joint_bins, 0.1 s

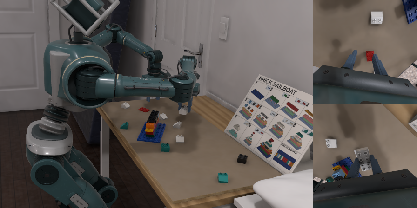R joints 87 11 -83 80 -94 94 15, 486 5 104, 1 1 -100, 81 -59 0, 31. L joints 111 54 -117 118 -84 75 -9, 400 225 83, 1 0 -100, -94 -35 -1, 46. Torso joints 324. Base. Camera -66 -1416 650, 27 91 -33, 96 -27 5

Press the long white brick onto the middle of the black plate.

129 135 131 149 133 131 135 48 128 128 128 128 128 128 128 106 128 128 128 128
